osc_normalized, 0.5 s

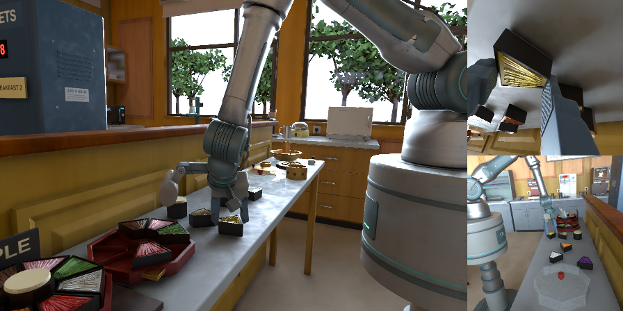R 524 91 37, 24 -46 -86, 89 45 0, 57. Base. Camera 264 743 309, 32 -93 -15, -94 -33 3

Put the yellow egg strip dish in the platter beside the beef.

[0.034, 0.048, 0.346, -0.002, 0.001, 0.338, -0.19, 0.000, 0.000, 0.000]
